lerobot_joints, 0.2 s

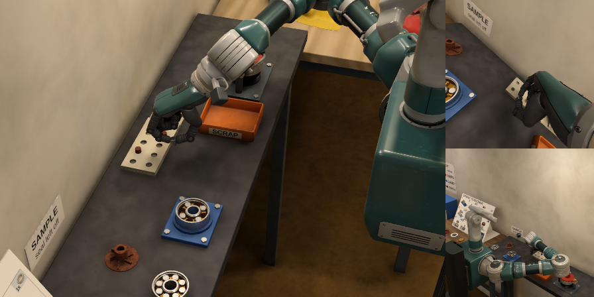R joints 101 49 -96 124 -117 65 -111, 502 -44 63, 2 11 -99, 96 26 5, 2, tips 18 34 106, 19 57 108, 7 45 64, -10 42 57, -22 41 52. Torso joints 597. Camera 81 957 1025, 22 -71 -67, -95 -31 1
{"j1.pos": 100.9, "j2.pos": 48.8, "j3.pos": -95.9, "j4.pos": 124.0, "j5.pos": -117.0, "j6.pos": 65.1, "j7.pos": -110.6, "grip.pos": 2, "thumb_x.pos": 17.5, "thumb_y.pos": 34.1, "thumb_z.pos": 106.3, "index_x.pos": 18.8, "index_y.pos": 56.7, "index_z.pos": 108.0, "middle_x.pos": 6.6, "middle_y.pos": 44.7, "middle_z.pos": 64.1, "ring_x.pos": -9.9, "ring_y.pos": 41.8, "ring_z.pos": 57.5, "little_x.pos": -21.7, "little_y.pos": 41.3, "little_z.pos": 52.1, "t1.pos": 596.7}

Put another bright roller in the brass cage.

{"j1.pos": 101.3, "j2.pos": 38.5, "j3.pos": -94.9, "j4.pos": 126.7, "j5.pos": -121.0, "j6.pos": 76.5, "j7.pos": -91.9, "grip.pos": 0, "thumb_x.pos": 18.1, "thumb_y.pos": 37.3, "thumb_z.pos": 104.9, "index_x.pos": 18.6, "index_y.pos": 53.3, "index_z.pos": 106.3, "middle_x.pos": 6.6, "middle_y.pos": 44.7, "middle_z.pos": 64.0, "ring_x.pos": -10.0, "ring_y.pos": 41.6, "ring_z.pos": 57.7, "little_x.pos": -21.0, "little_y.pos": 40.6, "little_z.pos": 52.6, "t1.pos": 596.7}
